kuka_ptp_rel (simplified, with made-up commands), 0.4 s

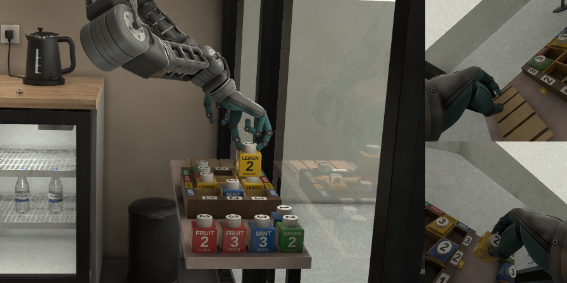R joints 2 53 -52 125 -8 -63 72, 378 -195 202, 8 0 -100, 100 -1 8, 27, tips 15 25 124, 24 66 125, 6 68 126, -10 42 57. L joints 3 71 -55 119 0 -39 70, 355 290 165, 0 0 -100, -98 18 0, 20, tips 15 -29 124, 24 -64 125, 6 -64 125, -10 -40 66. Torso joints 610. Base. Camera 116 -1829 582, 10 97 -22, 99 -10 4

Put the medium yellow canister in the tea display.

R: PTP_REL {A1 3.10, A2 -15.15, A3 -6.98, A4 -3.38, A5 -7.12, A6 -9.70, A7 -2.92}
R: GRIP(13.0)
R: SET_ring({ring_x 0.0, ring_y 1.3, ring_z -1.1})
L: PTP_REL {A1 0.02, A2 -0.06, A3 -0.01, A4 -0.06, A5 0.00, A6 0.01, A7 -0.03}
L: GRIP(20.5)
